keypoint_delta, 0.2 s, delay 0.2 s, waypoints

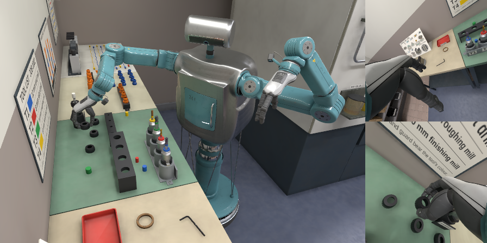R -416 657 1019, 0 100 0, -98 0 -21, 34, tips 15 23 124, 24 71 125, 6 72 125. L 297 422 768, 0 100 0, 65 0 76, 96, tips 15 12 123, 21 -106 124, 4 -106 125. Base. Camera 1604, 2 52 85, 100 -4 0

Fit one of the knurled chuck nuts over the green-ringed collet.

R579458483484499507520500491t501518495i498490498m500490497 L500500500 B500500500
